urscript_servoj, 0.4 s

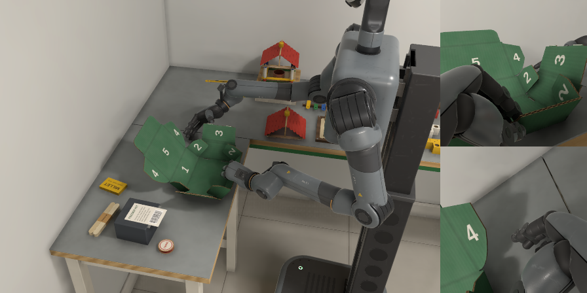R joints 16 22 -8 75 76 -52 31, 621 -164 67, -2 94 -35, 92 -12 -38, 96, tips 18 -8 122, 29 103 124, 6 107 125, -18 107 121. L joints -25 10 -35 107 15 -10 15, 426 0 39, 32 -62 -71, -91 3 -42, 0, tips 17 -40 123, 24 -53 124, 6 -54 124, -13 -54 120. Torso joints 754. Base. Camera 83 1265 1152, 24 -76 -61, -96 -30 -1
servoj([0.2709, 0.3864, -0.1326, 1.3143, 1.3204, -0.9089, 0.5335]) # right
rq_move(0) # right
set_thumb([0.018, -0.008, 0.122]) # right
set_index([0.029, 0.103, 0.124]) # right
set_middle([0.006, 0.107, 0.125]) # right
set_ring([-0.018, 0.107, 0.121]) # right
servoj([-0.4427, 0.1679, -0.6124, 1.8704, 0.2568, -0.1765, 0.2661]) # left
rq_move(255) # left
set_thumb([0.017, -0.040, 0.123]) # left
set_index([0.024, -0.053, 0.124]) # left
set_middle([0.006, -0.054, 0.124]) # left
set_ring([-0.013, -0.054, 0.120]) # left
set_torso([0.754])
set_base([0.000, 0.000, 0.0000])

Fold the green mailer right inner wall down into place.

servoj([0.3302, 0.3831, -0.1403, 1.2377, 1.3595, -0.9457, 0.4740]) # right
set_index([0.029, 0.106, 0.124]) # right
servoj([-0.4331, 0.1726, -0.6105, 1.8562, 0.2695, -0.1761, 0.2722]) # left
set_thumb([0.021, -0.069, 0.109]) # left
set_index([0.023, -0.037, 0.115]) # left
set_middle([0.006, -0.043, 0.119]) # left
set_ring([-0.013, -0.051, 0.119]) # left
set_base([0.000, 0.000, 0.0001])
